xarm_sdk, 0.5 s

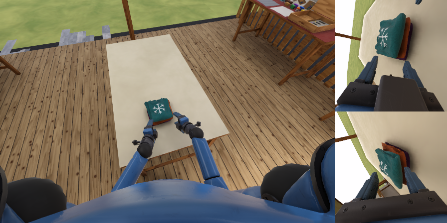R 538 -83 132, 76 39 -53, -51 -15 -85, 64. L 490 75 130, 86 -12 -49, -51 -15 -85, 65. Base. Head -3 57. Camera 100 -4 907, 54 -3 -84, -5 -100 0
right.set_servo_cartesian([537.8, -82.6, 132.0, -121.9, 5.1, -65.9])
right.set_gripper_position(582)
left.set_servo_cartesian([489.9, 75.5, 129.8, -120.2, -10.9, -91.4])
left.set_gripper_position(586)
base.move(0.0, 0.0, 0.0)
head.move(-2.9, 57.3)

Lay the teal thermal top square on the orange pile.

right.set_servo_cartesian([523.9, -112.5, 157.8, -129.1, 2.8, -68.2])
right.set_gripper_position(718)
left.set_servo_cartesian([457.6, 98.5, 155.3, -127.5, -7.3, -88.4])
left.set_gripper_position(712)
base.move(-0.1, 0.1, 0.0)
